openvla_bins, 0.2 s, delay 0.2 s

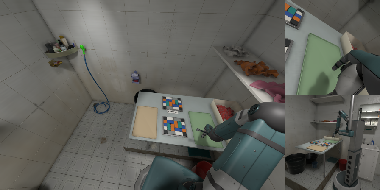R 516 317 802, 2 68 73, 64 -57 51, 49, tips 15 3 124, 15 91 126, 6 43 74. Base. Camera 1790, 0 -67 -74

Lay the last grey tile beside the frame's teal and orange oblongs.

done
